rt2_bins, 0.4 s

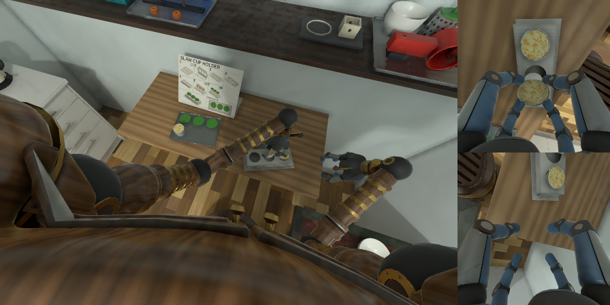R 516 -402 1001, 29 31 -91, 87 -48 11, 84, tips 0 -52 179, 52 0 179, 0 52 178, -52 0 179. L 560 -106 969, 0 2 -100, -47 -88 -2, 60, tips 0 39 179, 40 0 178, 0 -41 179, -40 0 178. Camera 96 12 1822, 42 11 -90, 24 -97 0

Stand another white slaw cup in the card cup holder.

0 128 128 128 128 128 128 144 128 128 128 128 128 128 128 128 128 128 128 128 127 122 117 128 128 128 196 128 128 128 128 128 128 128 128 128 128 128 128
